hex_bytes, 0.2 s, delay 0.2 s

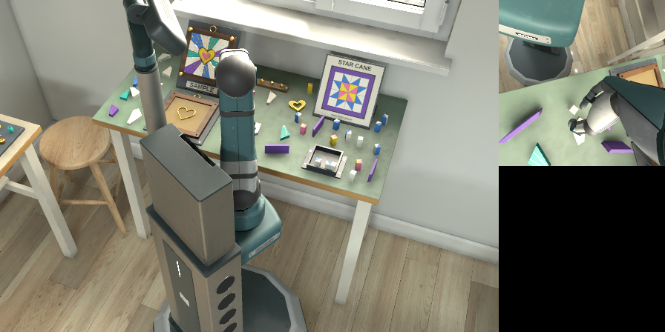R -14 1272 1269, 59 80 12, -78 60 -16, 10, tips 16 24 123, 19 57 108, 6 40 64. Base. Camera 2108, 0 75 66, 100 0 0

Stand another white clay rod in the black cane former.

80185A88A7FF7F37E8E66800800800800800800800800800800800800
